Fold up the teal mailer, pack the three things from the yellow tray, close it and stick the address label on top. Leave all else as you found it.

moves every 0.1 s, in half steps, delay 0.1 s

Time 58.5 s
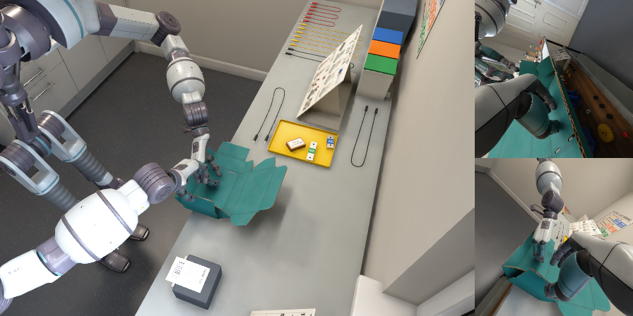C553 R458735400526597498538491592046t522523653i530587655m506593654e351690304 L470771435555578470535511593026t518464652i527418654m506417654e417700578

R502500499t500509500i500497500m500496500 L508464504511498517500t503513501i501490500m500491500
Rt500504500m500496500 L519440505514496527500i501492500m500493500
Rt500503500m500496500 L522434508516494536500m500496500
Rt500501500i500498500m500499500 L522436511517494540500i501499500
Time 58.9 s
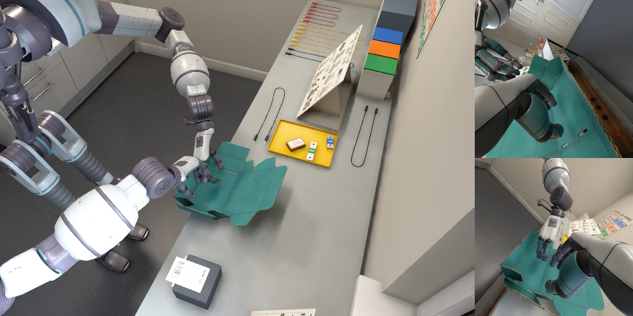C553 R459734400526597497538493592033t522530653i530583655m506586654e353688303 L473763436545586477531509595048t521476653i529407655m506408655e422696578

Rt500508499i500494499m500498500 L522440511517494540500
Rt500501500i500501500 L524444514514492540500e539468479
Rt500503500i500499500 L526466526506484533500
Rt500498500i500503500 L524488540498474527500
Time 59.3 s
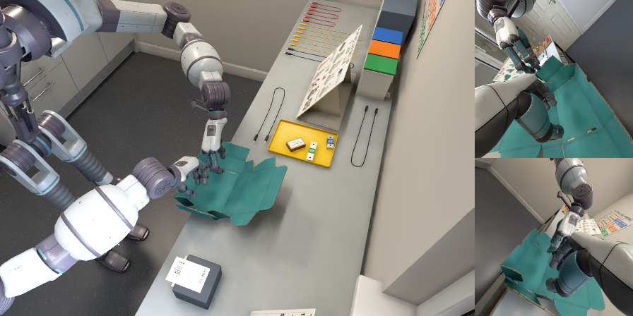C553 R459734400526597497538493592027t522534653i530581654m506583654e352688303 L477751439522597488524507597050t522477653i530407655m506407655e430688574

Rt500498500i500502500 L523506551495466522500
L522510554492464519500
L526512551491464517500
L526514551491464517500
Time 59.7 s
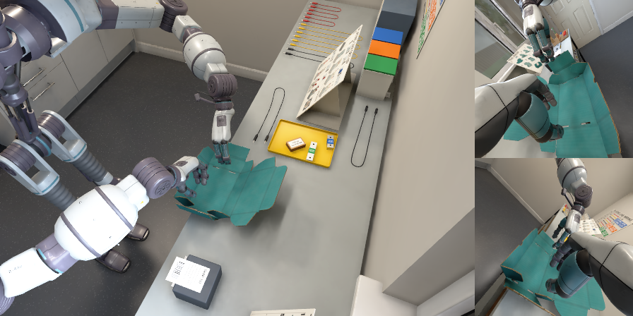C553 R458734400526597497538493592030t522533653i530583654m506583654e352688303 L481751449510599487500513599050t522477653i530407655m506407655e427684580

L524512550491464517500
R501506507498500501500 L524510550491464517500
R511518545492506496500 L522512549491464517500
R521534583484514490500 L524510550491464517500
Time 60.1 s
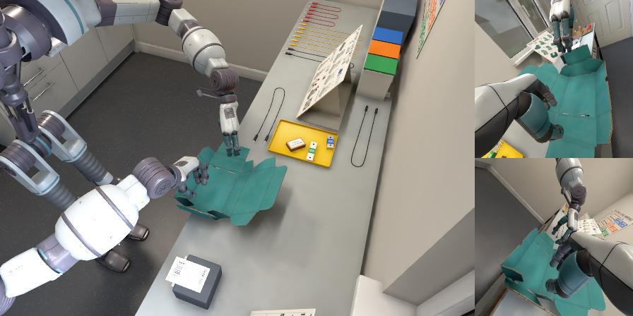C553 R459735401526597496539493592030t522532653i530583654m506583654e353688304 L486753459502598482473518595050t522477653i530407655m506407655e422680587

R523560584483514483500 L524512550491464517500
R519582559487510480500 L526512548491464517500
R513602526493506478500 L523510545491464517500
R508612507497502477500e457566527 L524508537492464516500e488478517
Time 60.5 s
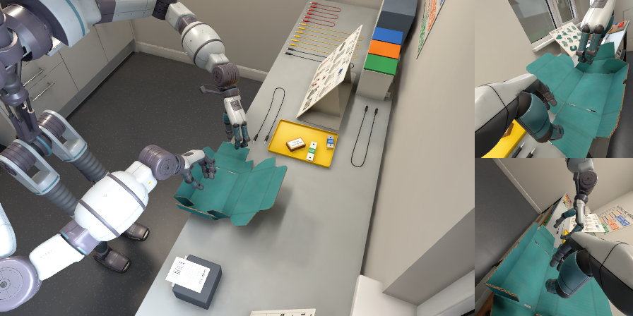C553 R464747414535592484546498589030t522532653i530583654m506583654e360699313 L490755469495597475448518583050t522477653i530407655m506407655e418676592

R502614496497500474500e445564521 L535518518492464516500
R500604497496500473500 L552530494495464517500
R494588502494500474500 L566546473498464520500
R493562503493498475500 L571546464499466518500
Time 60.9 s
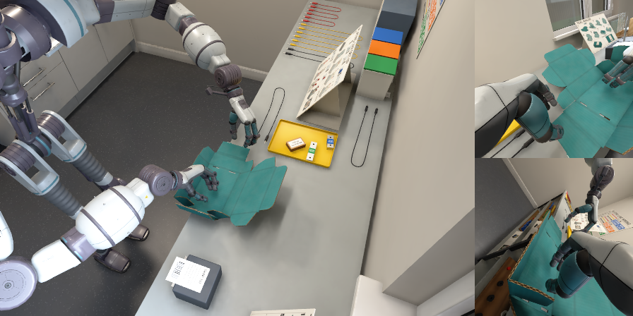C553 R465768414549585482546492589030t522532653i530583654m506583654e351712319 L498759471490594469427514567050t522477653i530407655m506407655e417677592

R493534503495498484500 L546532471500478513500
R493532498498500494500t502502500i501501500 L519516485
R496530498t503505500i501498500m500499500 L506504498502498499500
Rt503509499i501496500m500498500
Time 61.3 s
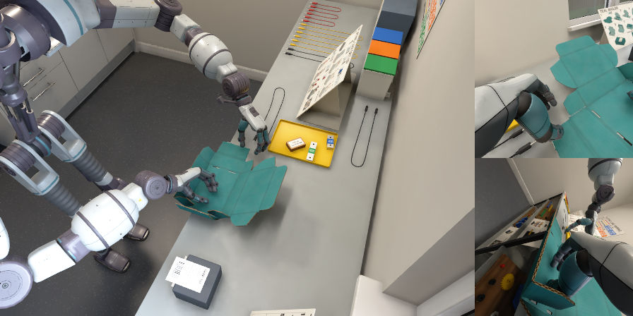C553 R465770414559579480544489589029t518533652i528583654m506583654e344719322 L506763466486593467418508557050t522477653i530407655m506407655e421686584

Ri502495499m500497499
Ri502496500 L507512489507500502500
Rt503502500i502498500m499500500 L513530474519500505500
Rt503499501i502500501 L508540455525500506500
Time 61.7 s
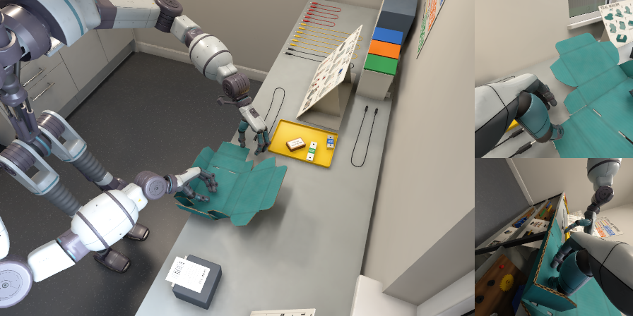C553 R465771415559578481544488589020t519540652i527580653m506580653e343719322 L506765465486594470418506557050t522477653i530407655m506407655e422686584

R498530494t503497501m500502501 L495536440521500504500
Rt503496501i502501501 L481518451513508500500
Rt503495501 L473496483506522498500
Ri502501501m500501500 L472488510503536498500
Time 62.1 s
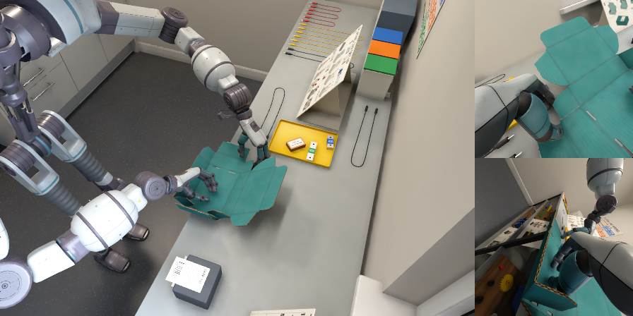C553 R465771415559578481544488589021t519540652i527580654m506582654e343719322 L504770457484597482420498560049t522477653i530407655m506408654e427693574

Rt503494501i502502501 L477482519502542499500m500499500
L480482516500542497500
L483486508502542496500
Rt503495502 L486490501502542493500
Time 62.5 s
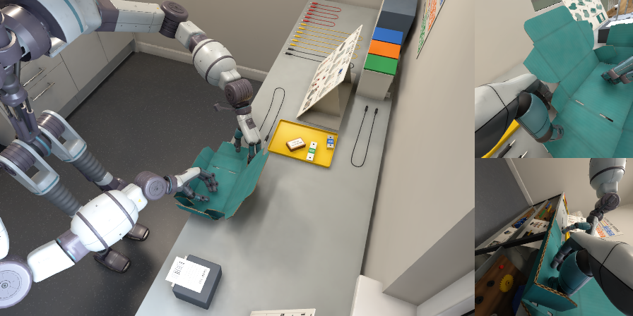C553 R465771415559578482544488589022t519539651i527580653m506583654e343719322 L499767460482598488439499579050t522477653i530406655m506406655e428689577

L489490499502542493500e512490493
L490490497500538490500
L491490495498536484500
L490494490494534479500
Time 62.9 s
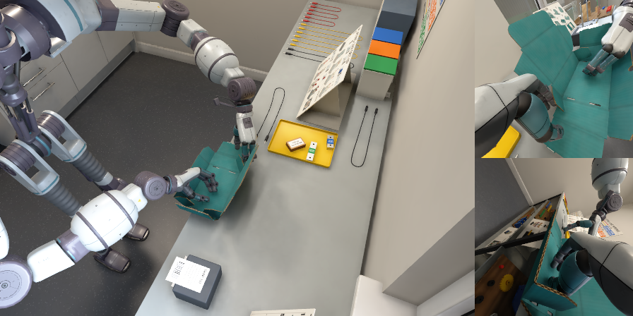C553 R465771415559578481544488589022t519539652i527580654m506583654e343719322 L496765461487599494463501593050t522477653i530407655m505407654e429687576

R498530497 L488490484491534476500
L484490477493534475500
L480488465494536474500m501498500
L475494453496538475500m501497500
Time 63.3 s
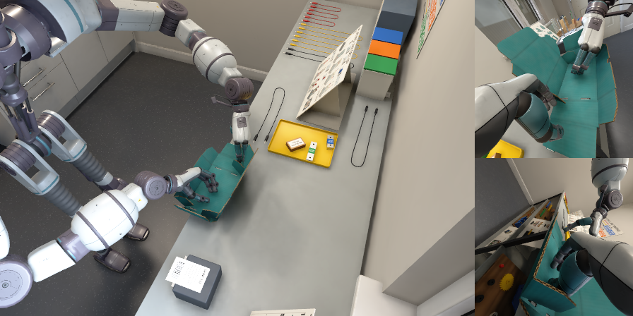C553 R465771415559578480544489589024t518536652i527579653m506583654e343719322 L494763457503599489489511599049t522477653i530407655m505409654e427688577

Rt504497501 L472502446495538481500m501497500
L478514441495538491500
L492530435494536502500m501496501
L504532448497528505500
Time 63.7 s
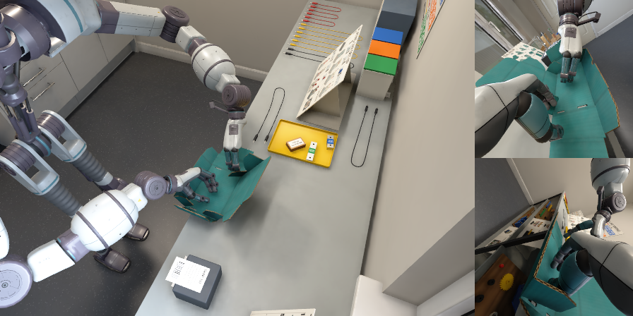C553 R465771415559578480544489589024t518536652i527580653m506583654e343719322 L489764447508598485513514598050t522477653i530407655m506407654e429692573

L506520472499514506500m500498500
L488496507503502500500e502484512
L453474540509496495500m499499500
L428462567512494490500
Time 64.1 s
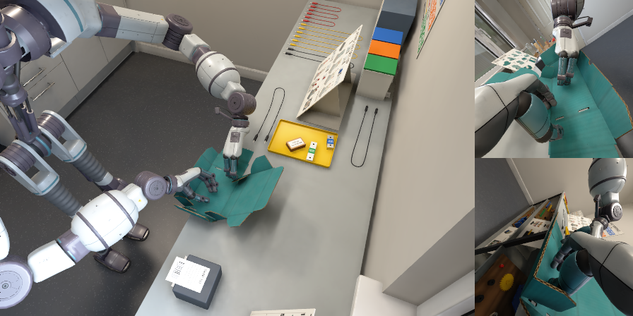C553 R465771415559578481544488589024t518537652i527580653m506583654e343719322 L488767444505599484521515597051t522477653i530407655m506405654e432696566

L423460580510492490500m499501500
L433462586507490489500
L441464593504488489500m500502500
L440474591502490493500
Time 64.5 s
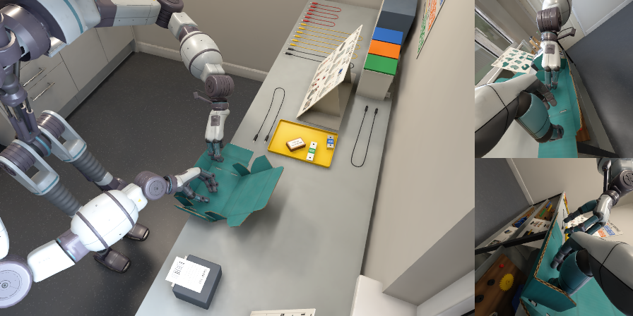C553 R465771415559578481544488589024t518537652i527580653m506583654e343719322 L473758460514599492516506599050t522477653i530407655m505406654e423682584

L428488583504492499500
L415504573505494503500
L408510568507496505500
L423520554507496502500
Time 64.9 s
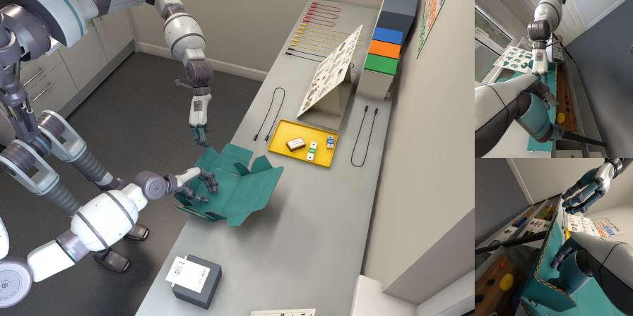C553 R465771415559578481544488589024t518536652i527580653m506583654e343719322 L457756477516599495510503599050t522477653i530407655m506407654e412665600

L453532530504498499500
L484550502502498493500
L513564482500500487500
L537558473498502488500e518554478
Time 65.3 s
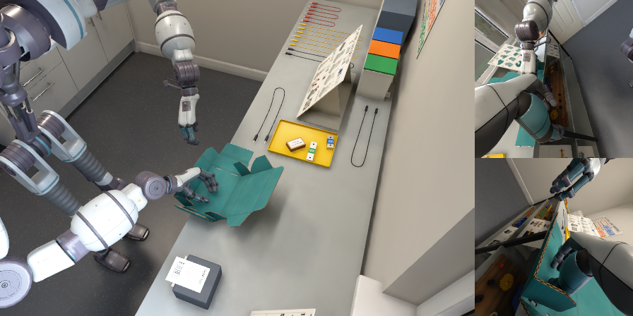C553 R465771415559578481544488589024t518537652i527580653m506583654e343719322 L449763482520598498508501600050t522477653i530407655m506407654e407659604

L561536474499506496500
L578512476500510503500
L581500476500514510500
L576490473498516517500
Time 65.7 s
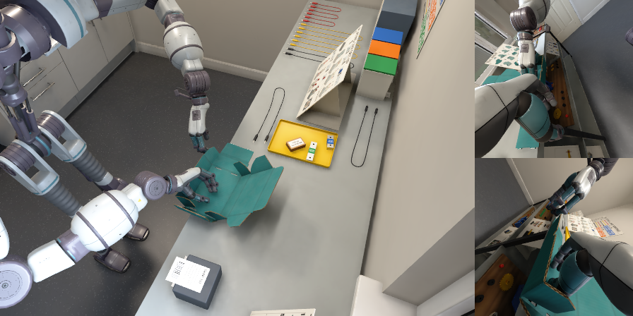C553 R465771415559578481544488589024t518537652i527580653m506583654e343719322 L460769477522598496513501599050t522477653i530407655m506407654e412669599

L570478462497520525500
L560472450496520527500m500499500
L548474436496518524500
L523488430495512519500
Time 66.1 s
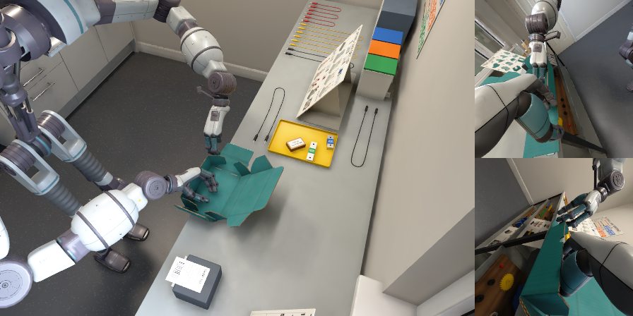C553 R465771415559578481544489589024t518536652i527580653m506583654e343719322 L472765469506599491526507596049t522477653i530407655m506408654e421678589

L498498427493508513500
L471516438492502509500
L453530453489500506500
L455534472491500505500i500498500
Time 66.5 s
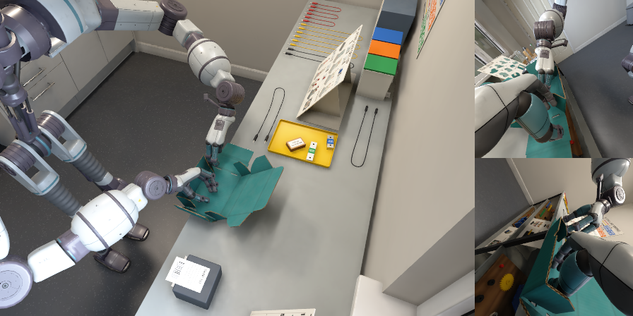C553 R465771415559578481544488589024t518536652i527580653m506583654e343719322 L470765455496599486530514594049t522477653i530408655m506406654e427687579

L474520487
L512496496498498501500i500498500e506494498
L548470500501496502500
L568458505502492506500
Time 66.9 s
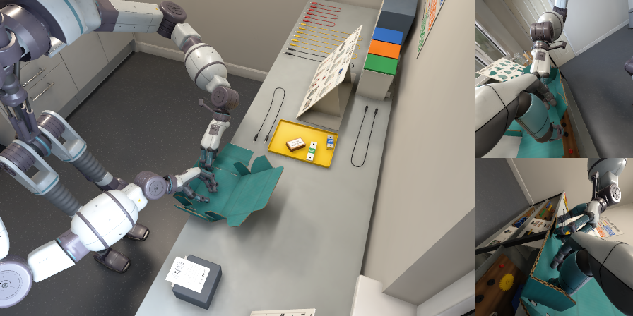C553 R465771415559578481544488589024t518536652i527580653m506583654e343719322 L467767453495598483529518594050t522477653i530406655m506406654e425690578

L558466515504484515500
L543482525505478519500i500501500
L534486529506472521500
L531488532506470523500
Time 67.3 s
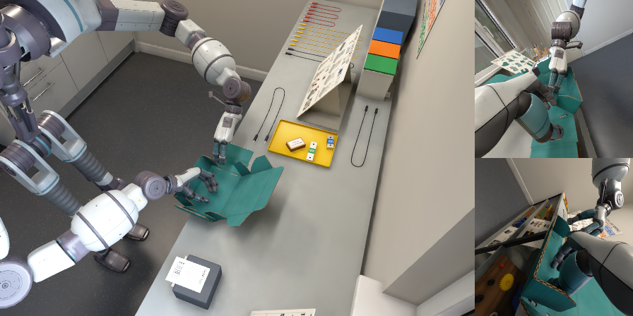C553 R465771415559578481544488589024t518536652i527580653m506583654e343719322 L478760456488598484516517597050t522477653i530407655m506406654e428687577

L528490532507470525500
L528494532507470525500
L528492532507470525500
L526494533506470523500
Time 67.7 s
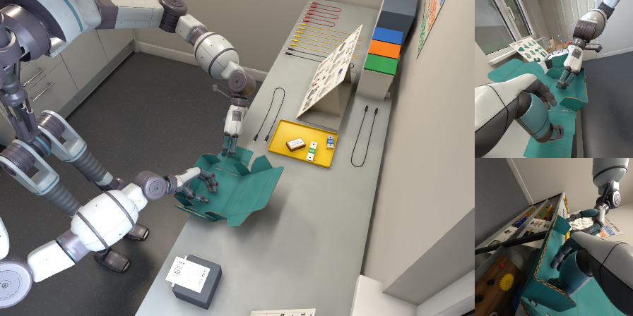C553 R465771415559578481544488589024t518536652i527580653m506583654e343719322 L482757463474595485492513599050t522477653i530407654m506406654e427684580

L525494531506470523500e500480513
L524498527504472525500
L525502521497474525500
L521510514490474526500
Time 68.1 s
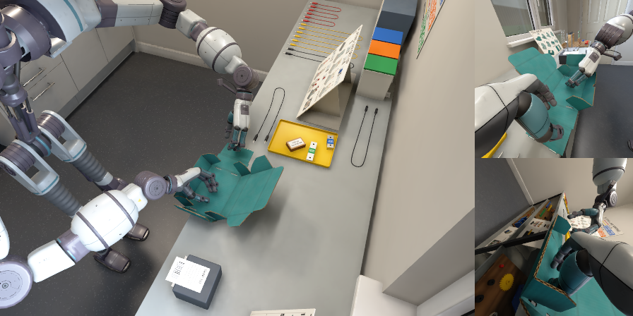C553 R465771415559578481544488589024t518536652i527580653m506583654e343720322 L486756469461590481470507595050t522477653i530407654m506406654e427681582

L519518511487474526500
R498528497499500511500 L518520506486476527500
R499528496502498519500 L517520505484476525500
R502526496506498526500 L517520505484476525500
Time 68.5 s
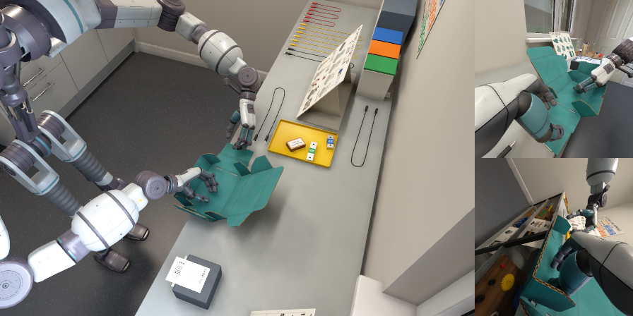C553 R465771415557580481545489589024t518536652i527580653m506583654e344719322 L489758470450580466453509588050t522477653i530407654m506406654e425684582

R502526496507498528500 L515522506484476525500
R502526496507500531500 L515520506484476528500
R502526496507498531500 L513520507484474528500
R502526496508498529500 L513520507484474525500e484520500
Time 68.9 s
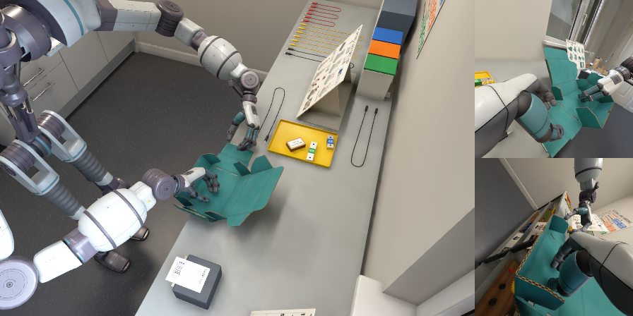C553 R466770414544589486546492589024t518537652i527580653m506583654e352712319 L491761470444565449437508578050t522477653i530407654m506406654e422690581

R501528494508498529500 L512522506484476525500e482526497
R501528494507500528500 L514520504484476525500e475538494
R502528496507500528500 L511524504486476527500e467550493
R498528497506498523500 L511518504488480520500e471542495
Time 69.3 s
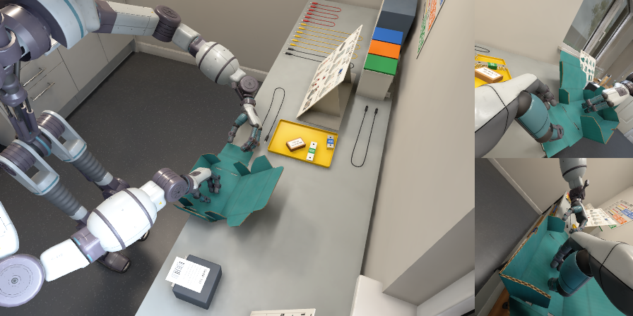C553 R466770414529595491547494588024t518537652i528581654m506583654e359705318 L494763471444548433424503565050t522477653i530407654m506406654e419695581

R496528498502498516500 L507510502493488511500
hold
hold
hold
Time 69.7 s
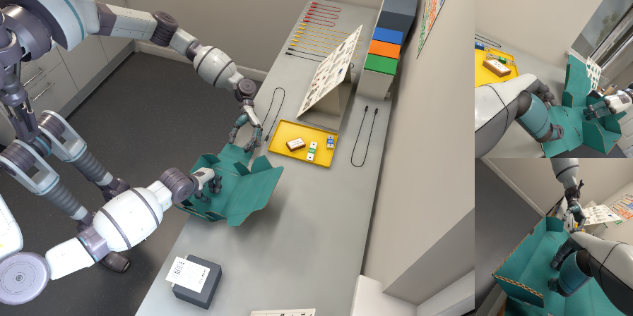C553 R467770414522597494546495589024t518537652i528581654m506583654e363703318 L495764471446541427419500559050t522477653i530407654m506406654e415701580

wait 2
Lt500502500i500496500
Lt499518501i500478498m500488500
Lt499539497i500461493m499472497
Lt499554484i500447481m500447484
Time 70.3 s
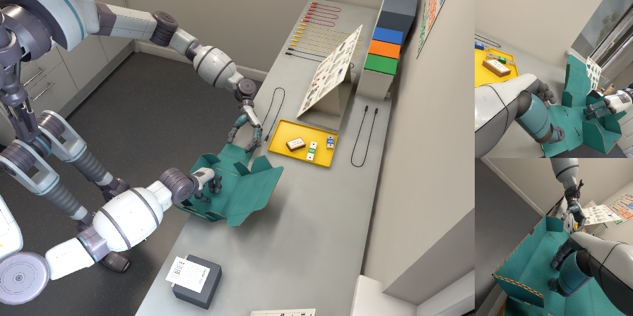C553 R467770414522597494546495589024t518537652i528581654m506583654e363703318 L495764471446542427419500559072t521488655i530393654m506399655e415701580

Lt502547477i500456479m500451481
Lt500527481i500475484
Lt500511489i500490492m500487491
Lm500493494
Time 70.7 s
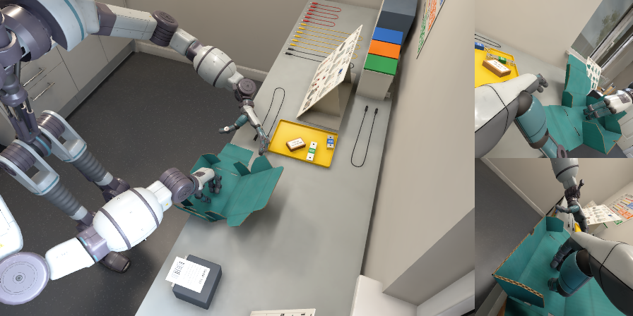C553 R467770414522597494546495589024t518537652i528581654m506583654e363703318 L495764471446542427419500559119t521542633i530342632m506345636e415701580

Lt500502498
hold
R493530498 L495510478498504501500e498520484
R493532498 L485522440500508503500e502544460
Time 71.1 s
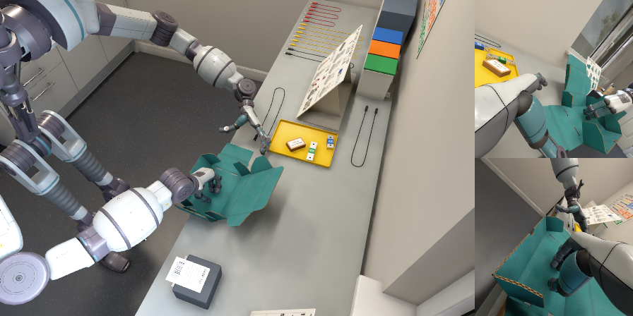C553 R467770414522597494546495589024t518537652i528581654m506583654e363703318 L495765471446542427419500559119t521544630i530340630m506340631e415701580

R493534498 L476534409500510503500e508552445
L477532401500510500500e515544445
L477524411500506500500e513530456
L472514423e509520473
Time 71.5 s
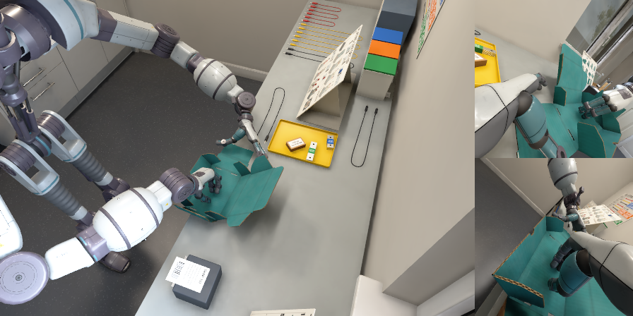C553 R467770414522597494546495589024t517537652i528581654m506583654e363703318 L490770454441541430424500565119t521545630i530340630m506340631e416709571

L468504444
L463504463500498500500
L460502486500494500500
L457502501500492500500
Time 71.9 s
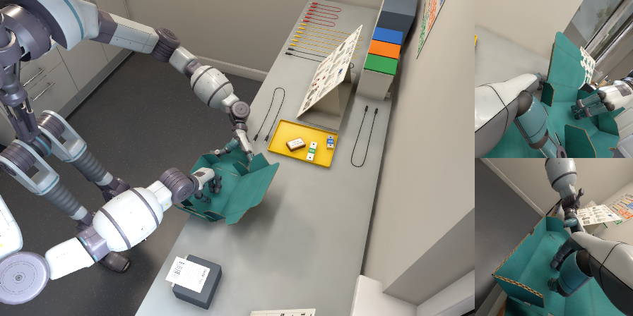C553 R467770414522597494546495589024t518537652i528581654m506583654e363703318 L483771443441540430423500564119t521545630i529339630m506340631e416712568

L458502505500488500500i501501501
L462502500500480500500
L472502494500476500500t500496503m500503504
L486498496500480500500t500493506m500507507
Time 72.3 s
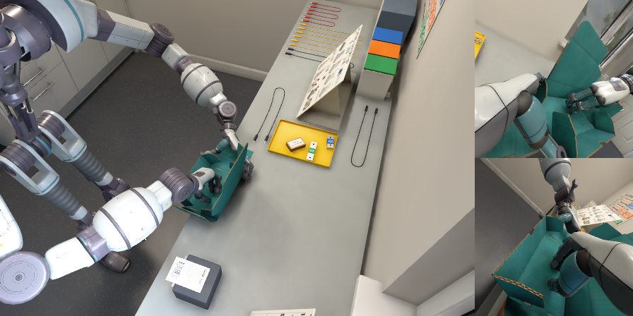C553 R467770414522597494546495589024t517537652i528580654m506583654e363703318 L475771443449541424417500555119t521545630i530339629m506340631e409711575

L500498500498486501500t500490509m500510509
L507496499498488501500t501489510m500511510
L505498496500488500500t501489508m500500499e495494509
L503498495500486500500t501487508
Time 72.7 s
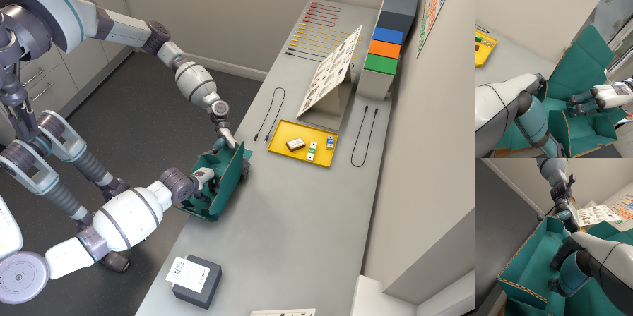C553 R466770414522597494546496589025t517536652i528580653m506583654e363703318 L475770444457540419412500547119t520537638i530340630m506349642e405711579

L505498496500488500500m500497496
R495534497 L505502493
Lt502493504
L505504491
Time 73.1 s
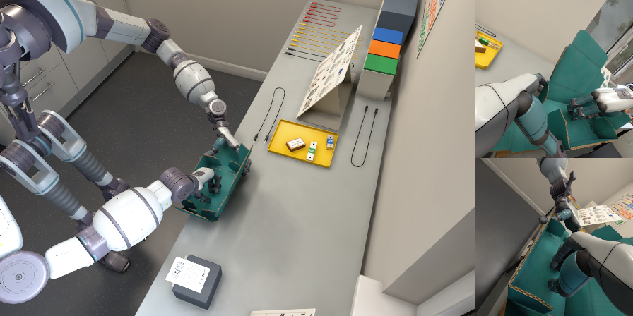C553 R466770414522597493546496589025t517536652i529579653m506583654e363702318 L476769444460540417410499543119t520531642i530340630m506346637e404709581

L504504492t502499502i500502501m500501500
L505504493t501497501i500507504m500504501
L505504493t501498500i500505503m500503501
L505504493m500502501
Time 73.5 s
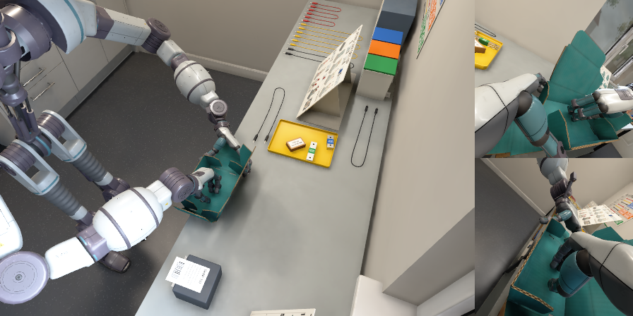C553 R466770414522597494546496589025t517536652i529579653m506583654e363703318 L476769444461540417410499543119t520531642i530343632m506348638e405709580

L505504493t501495502
L505504493i500503502m500501501
L505504493i500503502
L505504493t500495503i500503502m500501501
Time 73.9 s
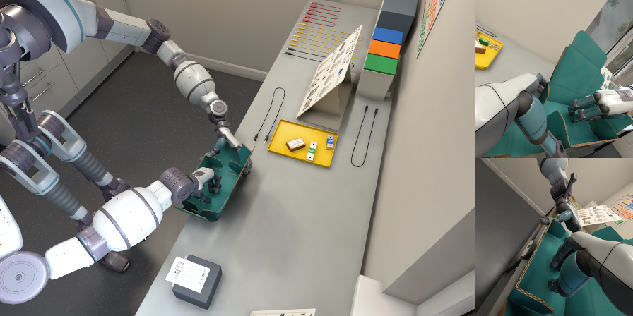C553 R466770414522597494546496589025t517536652i529579653m506583654e363703318 L477769443461540417409500542119t521530641i530345633m506350639e405709580

hold
L505504493t500497502i500501501
L505504493t500502500i500499500m500499500
Lt500504498i500498499
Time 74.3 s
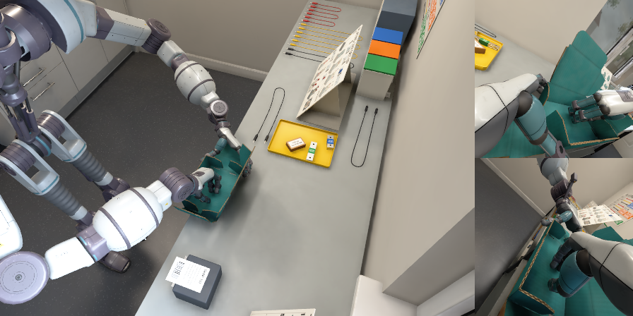C553 R466770414522597494546496589025t517536652i529579653m506583654e363703318 L477769443461540417409500542119t521528643i530346634m506350639e405710580

L506504495t500502499
Lt500499501i500501501m500501501
L506502498t500496502
L506502498t501494503i501502502m500502501
